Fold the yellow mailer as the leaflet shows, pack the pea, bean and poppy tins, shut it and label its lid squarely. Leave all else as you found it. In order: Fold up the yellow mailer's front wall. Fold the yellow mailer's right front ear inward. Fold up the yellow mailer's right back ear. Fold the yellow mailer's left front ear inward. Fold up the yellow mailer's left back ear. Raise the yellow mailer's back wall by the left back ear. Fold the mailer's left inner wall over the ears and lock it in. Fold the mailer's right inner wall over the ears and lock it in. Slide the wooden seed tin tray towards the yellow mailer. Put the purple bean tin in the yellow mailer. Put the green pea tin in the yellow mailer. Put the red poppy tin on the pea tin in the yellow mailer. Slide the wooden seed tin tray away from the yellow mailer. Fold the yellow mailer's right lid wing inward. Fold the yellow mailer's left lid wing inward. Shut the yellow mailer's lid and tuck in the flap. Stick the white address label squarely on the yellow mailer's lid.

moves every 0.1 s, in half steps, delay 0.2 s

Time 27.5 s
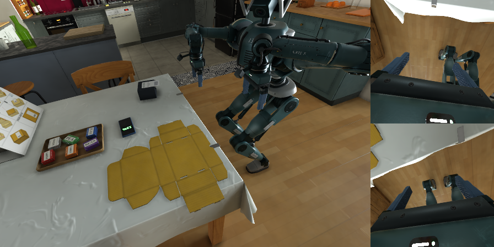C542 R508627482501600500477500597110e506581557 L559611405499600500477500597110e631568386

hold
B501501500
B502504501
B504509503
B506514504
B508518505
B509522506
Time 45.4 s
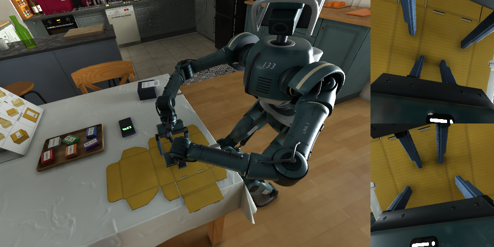C542 R479655383507594466406495466110e490604476 L478657367483588545594501535040e559611323

R562500524529508507500
R563506523530510509500
R562506524530510509500e507472460
R555508523529508507500
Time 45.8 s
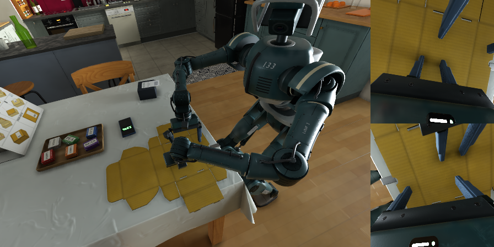C542 R493653389499599484404495471110e490599473 L478657367483588545594501535040e559611323

R545508519524506506500
R526516510516504504500
R509522502
R497526500
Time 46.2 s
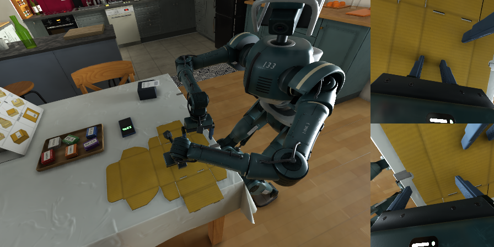C542 R503655393493600502403494475110e492596466 L478657367483588545594501535040e559611323

R497526497
R499516499
R499506499
hold
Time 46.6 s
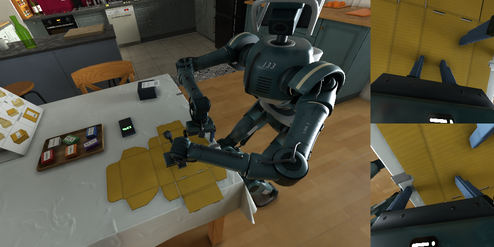C542 R503659393494600502403494475110e492598466 L478657367483588545594501535040e559611323

hold
R493504496
R487502496
R481502494
R480502492
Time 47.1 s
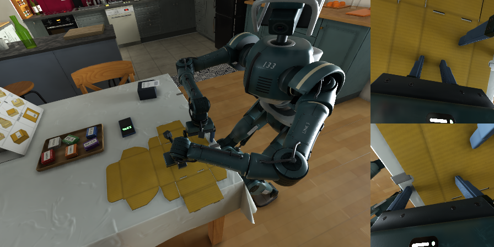C542 R503659393494600502403495475110e492598466 L478657367483588545594501535040e559611323

R484502494
hold
R491500498499502501500 L506536503
hold
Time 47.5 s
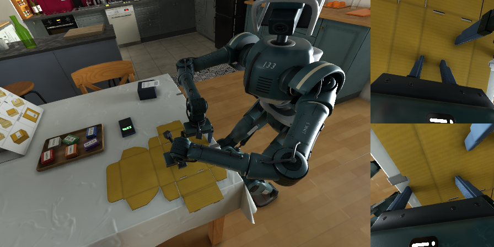C542 R501659392495600502403495475110e492598465 L478657367483588545594501535040e559611323

hold
R488502495
R486502495497502500500
R486500495483502498500
R486498495469502496500
R487496496464504495500
R486494495464502495500e489516568
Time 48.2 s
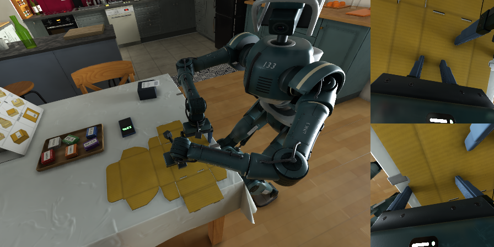C542 R501659392497600495403496474110e491601472 L478657367483588545594501535040e559611323

R486494495464498495500e493518564
R485492492469494493500e497518554
R487490488480486495500
R487484485493482499500
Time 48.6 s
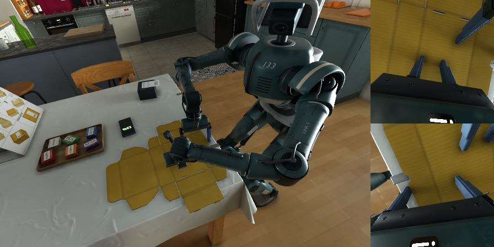C542 R501658392504595470404496473110e489605485 L478657367483588545594501535040e559611323

R485480487499488501500
R483478489
R483484492
hold
